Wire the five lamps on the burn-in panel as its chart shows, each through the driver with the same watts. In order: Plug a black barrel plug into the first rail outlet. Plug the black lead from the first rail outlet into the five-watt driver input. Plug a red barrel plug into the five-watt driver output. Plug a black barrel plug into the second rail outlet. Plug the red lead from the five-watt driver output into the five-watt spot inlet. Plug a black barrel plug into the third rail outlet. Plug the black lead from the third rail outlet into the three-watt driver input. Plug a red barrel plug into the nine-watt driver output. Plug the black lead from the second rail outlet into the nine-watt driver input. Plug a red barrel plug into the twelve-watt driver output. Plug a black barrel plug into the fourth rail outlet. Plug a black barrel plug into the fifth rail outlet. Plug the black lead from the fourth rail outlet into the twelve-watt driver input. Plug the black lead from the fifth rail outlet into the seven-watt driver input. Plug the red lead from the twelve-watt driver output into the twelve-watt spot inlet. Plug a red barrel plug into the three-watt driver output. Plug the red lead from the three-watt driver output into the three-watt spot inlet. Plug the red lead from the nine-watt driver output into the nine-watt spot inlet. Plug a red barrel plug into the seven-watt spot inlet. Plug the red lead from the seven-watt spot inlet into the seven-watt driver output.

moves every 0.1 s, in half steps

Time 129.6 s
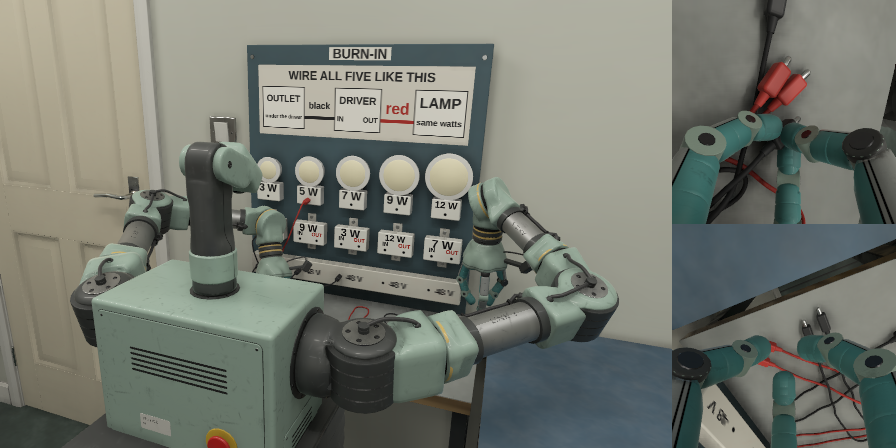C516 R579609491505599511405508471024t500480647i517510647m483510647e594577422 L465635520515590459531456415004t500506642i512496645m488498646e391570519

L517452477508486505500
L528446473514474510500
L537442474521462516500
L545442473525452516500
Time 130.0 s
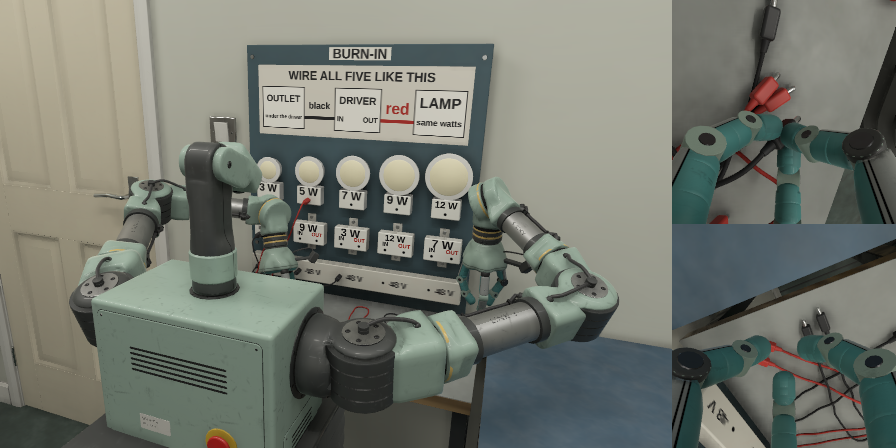C516 R579609491505599511405508471024t500480647i517510647m483510647e594577422 L469628517515593466542463417004t500506642i511497645m488498646e392564518

L548444474528448518500e543430482
L547448477529444515500e548428480
L547452478530442512500
L547454483531440510500
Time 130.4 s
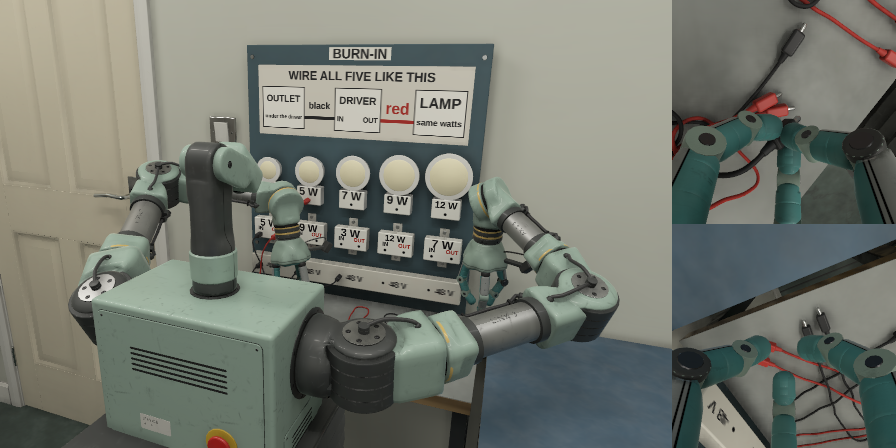C516 R579609491505599511404508471024t500480647i517510647m483510647e594577422 L478620513513598488570482431004t500506642i511497645m488498646e399553515

L545456484532438507500
L546458485533436503500
L545458488534434500500
L546458492535432496500
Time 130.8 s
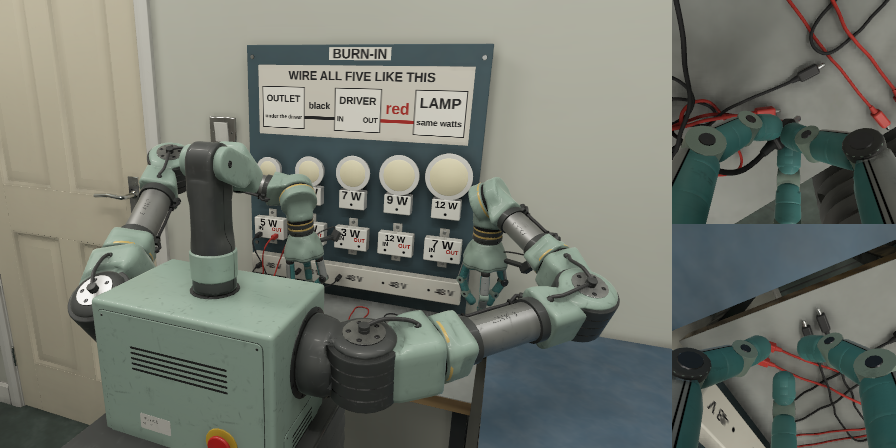C516 R579609491505599511404508471024t500480647i517510647m483510647e594577422 L485613512511599510590494457004t500506642i511497645m488498646e408542510

L546456498538430493500
L544454505540428488500
L540454515541426483500
L532456529543426478500
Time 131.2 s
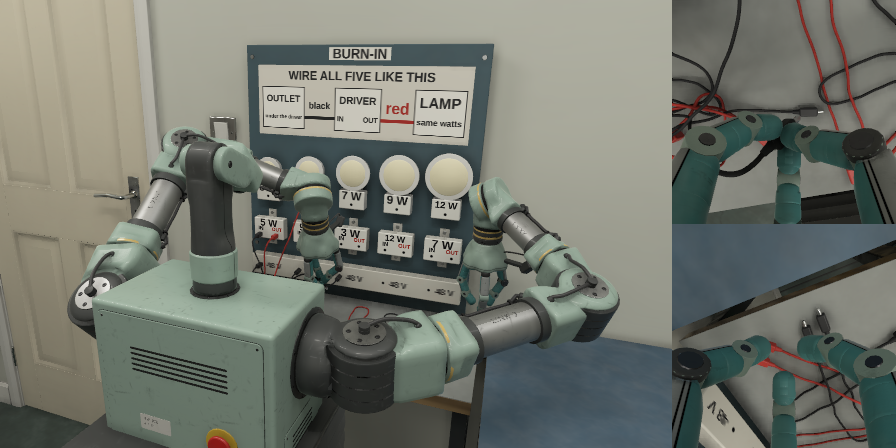C516 R580609491505599511404508471024t500480647i517510647m483510647e594577422 L492606514508593535600494494004t500506642i511497645m488498646e419533503

L522460543544428473500
L513468553545430471500
L507474561545434466500
L506480568546436462500
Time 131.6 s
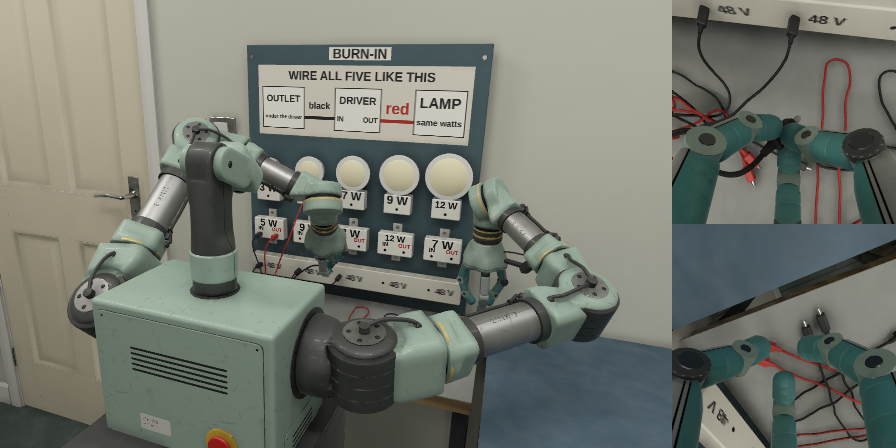C516 R579609491505599511404508471024t500480647i517510647m483510647e594577422 L495601523504581558593476527004t500506642i511497645m488498646e426528498

L510484573546440458500
L512488581547442455500
L517492583546448456500
L522494584543456459500
